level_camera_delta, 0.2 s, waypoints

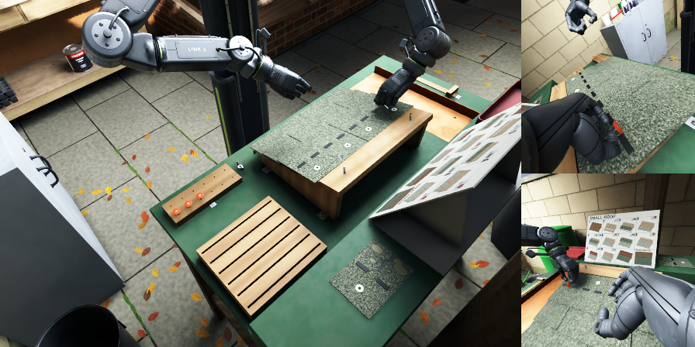R 71 570 788, 54 71 46, 66 0 -76, 14, tips 14 21 90, 14 58 92, 6 36 62, -8 34 55, -17 33 50. L 321 686 839, -6 99 13, 84 -2 54, 7, tips 15 -25 91, 15 -53 91, 5 -37 62, -8 -33 55, -18 -32 50. Base. Camera 1625, -6 76 65, 100 8 0

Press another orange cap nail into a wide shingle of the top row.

R500500500500500500501t499500501i500500500m500500500l500500500 L502512498500500500501t500501500i500500500m500500500r500500500l500500500 B500500500
